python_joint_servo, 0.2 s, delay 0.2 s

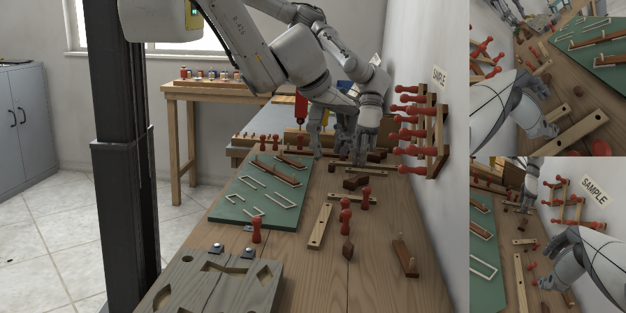R joints 62 91 -112 120 5 -8 72, 486 -371 1003, 0 0 -100, 79 62 0, 46, tips 14 20 134, 26 82 136, 7 82 135, -11 44 71. L joints 63 25 -83 77 99 -42 -50, 600 -34 878, 0 0 -100, 16 99 0, 61, tips 12 -12 134, 25 -90 136, 7 -90 135, -11 -43 71. Torso joints 894. Camera 413 -1218 1275, -14 94 -33, 99 14 0
right.servo_j([1.083, 1.596, -1.946, 2.091, 0.081, -0.137, 1.251])
right.gripper.move(0.046)
right.move_thumb(0.014, 0.020, 0.134)
right.move_index(0.026, 0.082, 0.136)
right.move_middle(0.007, 0.082, 0.135)
right.move_ring(-0.011, 0.044, 0.071)
left.servo_j([1.096, 0.442, -1.456, 1.338, 1.732, -0.729, -0.869])
left.gripper.move(0.061)
left.move_thumb(0.012, -0.012, 0.134)
left.move_index(0.025, -0.090, 0.136)
left.move_middle(0.007, -0.090, 0.135)
left.move_ring(-0.011, -0.043, 0.071)
torso.move(0.894)

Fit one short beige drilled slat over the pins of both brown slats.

right.move_thumb(0.013, 0.019, 0.134)
left.servo_j([1.049, 0.394, -1.443, 1.247, 1.731, -0.725, -0.945])
left.gripper.move(0.030)
left.move_thumb(0.015, -0.029, 0.134)
left.move_index(0.025, -0.073, 0.136)
left.move_middle(0.007, -0.072, 0.135)
